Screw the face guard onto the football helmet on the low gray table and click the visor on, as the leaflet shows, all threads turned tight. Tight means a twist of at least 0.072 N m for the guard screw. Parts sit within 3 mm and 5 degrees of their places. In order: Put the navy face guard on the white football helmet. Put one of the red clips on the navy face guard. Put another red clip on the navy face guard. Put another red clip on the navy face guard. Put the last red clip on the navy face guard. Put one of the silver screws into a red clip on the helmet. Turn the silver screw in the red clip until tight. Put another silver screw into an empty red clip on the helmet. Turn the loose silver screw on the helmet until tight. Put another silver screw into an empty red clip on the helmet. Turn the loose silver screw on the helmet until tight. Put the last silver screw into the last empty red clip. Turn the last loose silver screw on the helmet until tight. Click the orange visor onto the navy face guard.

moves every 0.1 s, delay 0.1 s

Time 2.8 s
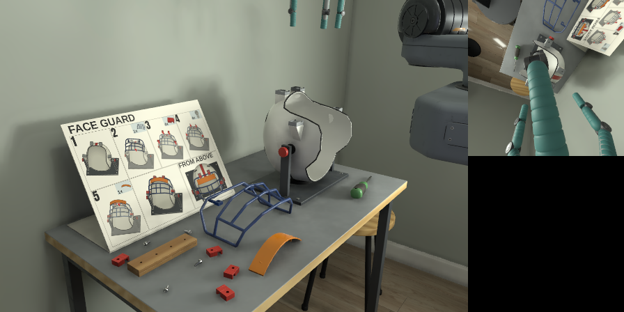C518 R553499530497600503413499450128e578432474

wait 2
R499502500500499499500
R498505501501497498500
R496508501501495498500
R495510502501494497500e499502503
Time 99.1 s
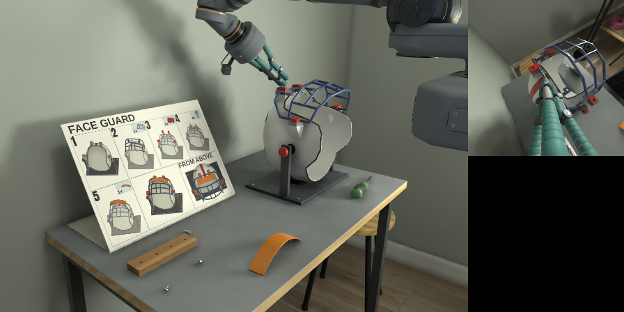C518 R531536545567564536569462439011e526474483

hold
hold
R498501499
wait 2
R499500499
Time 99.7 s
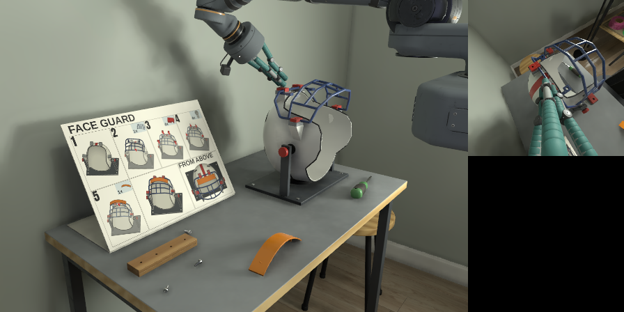C518 R531536545567564536569462439011e526474483

R500500500500500500510
R500500500500500500508
hold
hold
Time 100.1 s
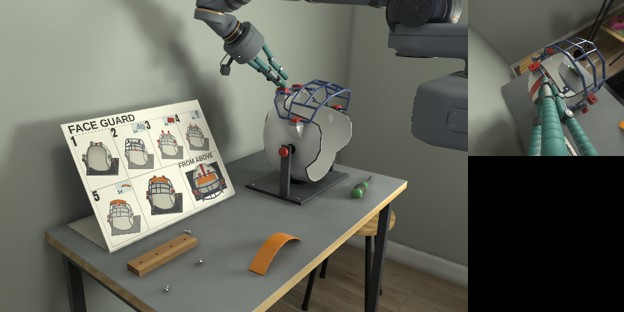C518 R531536545567564537570462439019e526474483

hold
R500500500
R499498499499500500500
R497493498497498499500
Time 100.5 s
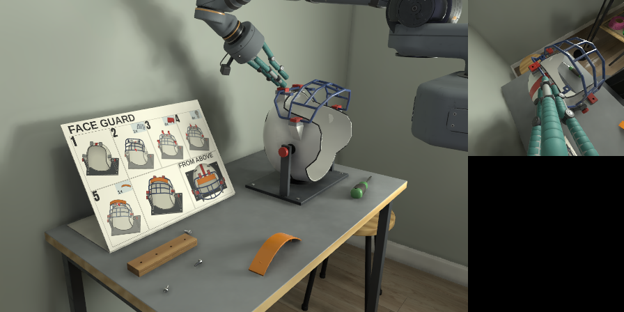C518 R531535545567564536570461439019e526474483

R496490498494495499500
R495490498486487497500
R497492499477479495500
R498494499472473495500
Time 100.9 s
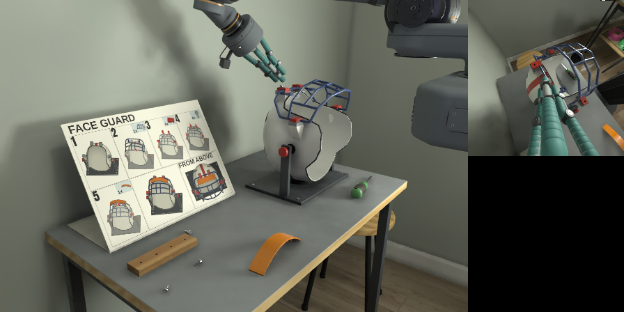C518 R529531544564569535577447463019e527470482

R498494499470470495500
R499495499470468496500
R500496499470466496500
R501496500472465497500
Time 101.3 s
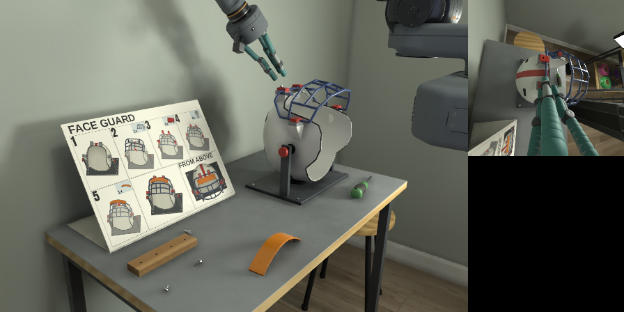C518 R529529543552580528572441536019e532462483

R502497501473465498500
R502498501474463499500
R502499501476462500500
R503500501477462501500
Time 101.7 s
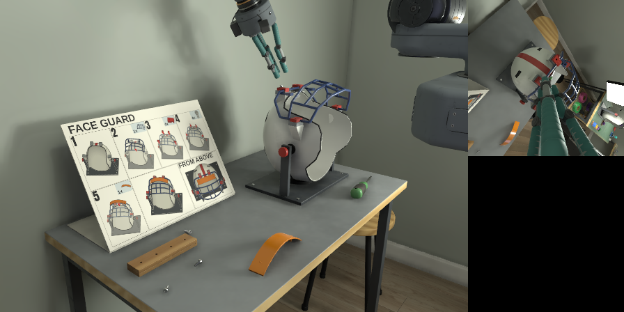C518 R530528543539589522536463586019e540455486

R504500501478461501500
R503501502480460502500
R503502501482459503500
R503503501484459504500
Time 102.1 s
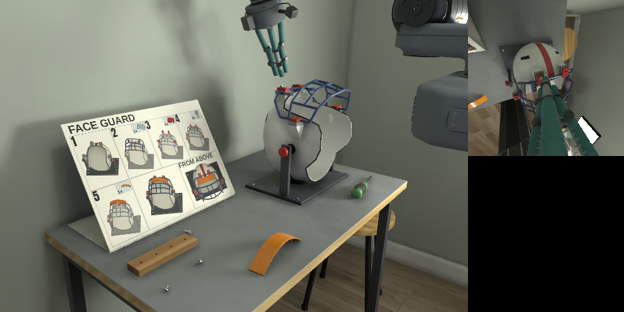C518 R531529544526596514479492597019e548451489

R502503501485459505500
R501504500486458505500
R501505500488457506500
R500506500490457507500
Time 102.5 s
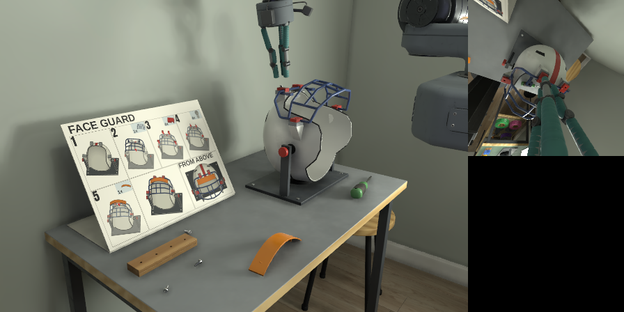C518 R532531544513599507430504572019e556449492

R501505500492458507500
R500505500494462506500
R500504500496469506500
R499503500498481504500
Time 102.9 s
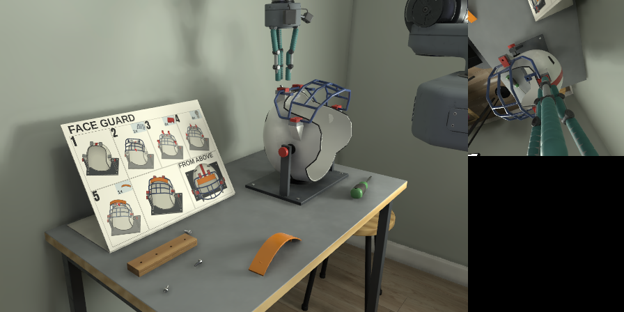C518 R532533544501600501403501523019e562449495

R500501500499492502500
hold
R500500500500500500500
hold
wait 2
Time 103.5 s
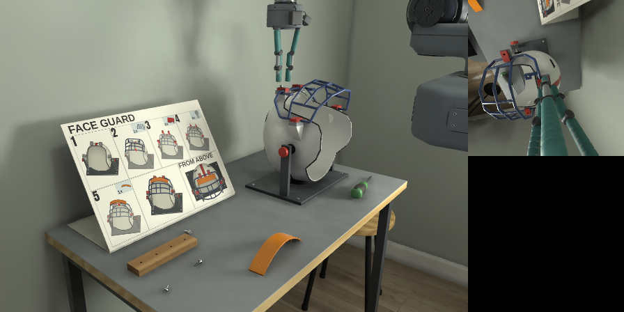C518 R532533544500600500401500516019e563449496

R500502500500500500496
R500505500
R500508501
R500510501
R500508500
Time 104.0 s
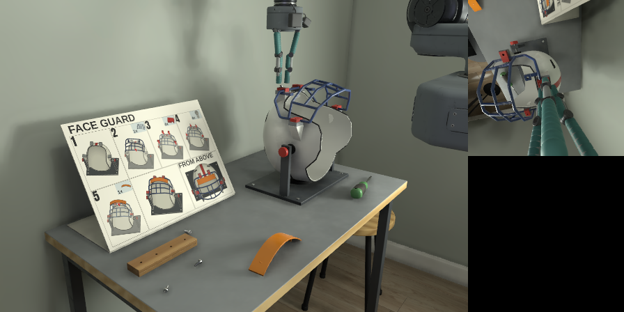C518 R532537544500600500401500516015e563450496

R500504500
hold
hold
hold
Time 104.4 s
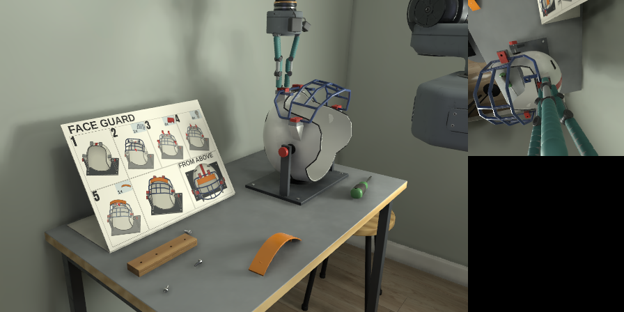C518 R532538544500600500401500516015e563451496

R500501500
R500502500
R500504500
R500505500
R500500500
